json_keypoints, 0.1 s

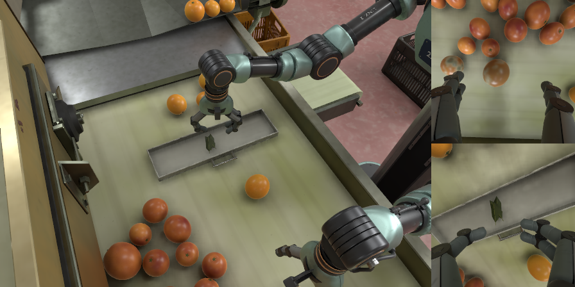R 666 -237 87, 0 0 -100, -94 35 0, 52, tips 0 -35 132, 12 34 134, -12 35 134. L 702 237 156, 16 0 -99, 0 -100 0, 126, tips 0 75 145, 12 -74 147, -12 -74 147. Camera 923 312 874, -24 -52 -82, -91 42 0
{"right": {"points": [665.6, -236.6, 206.5, 700.0, -249.4, 86.7, 632.1, -224.2, 86.4], "thumb": [0.0, -35.0, 132.4], "index": [11.5, 34.4, 133.8], "middle": [-11.5, 34.6, 133.8]}, "left": {"points": [682.8, 237.4, 274.6, 701.8, 164.4, 156.2, 701.8, 310.5, 156.1], "thumb": [0.0, 75.1, 145.4], "index": [11.5, -74.1, 146.5], "middle": [-11.5, -74.1, 146.5]}}

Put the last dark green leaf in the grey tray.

{"right": {"points": [666.6, -215.5, 242.2, 702.2, -227.9, 122.6, 634.3, -202.7, 121.8], "thumb": [0.0, -35.1, 132.4], "index": [11.5, 34.0, 133.2], "middle": [-11.5, 34.8, 133.3]}, "left": {"points": [683.0, 237.6, 274.5, 702.0, 164.5, 156.1, 702.0, 310.6, 156.0]}}
